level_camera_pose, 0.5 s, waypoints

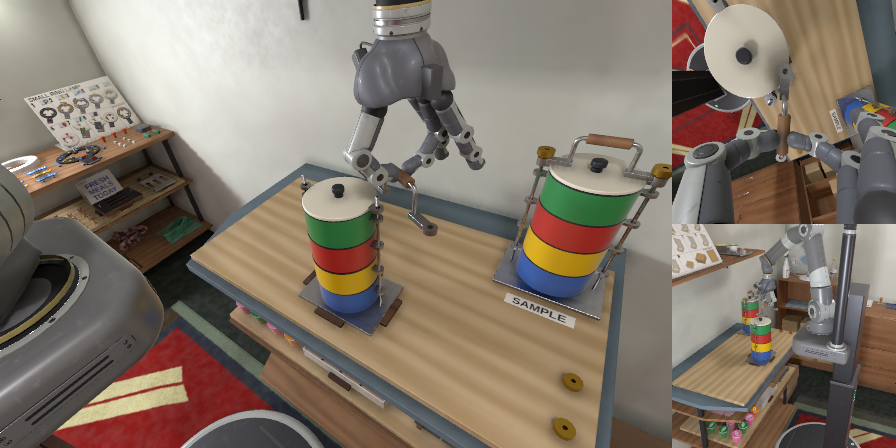R 66 236 398, 1 100 0, 91 -1 41, 8, tips 0 -17 158, 30 95 176, 0 14 160, -30 108 170. Base. Camera 582, -7 62 78, 99 11 0
R517559349501600500591499541008t500500500i500500500m500500500r500500500 B500500500

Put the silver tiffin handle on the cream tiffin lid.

R494554364500600500562500578000t500508496m500488494r500501500
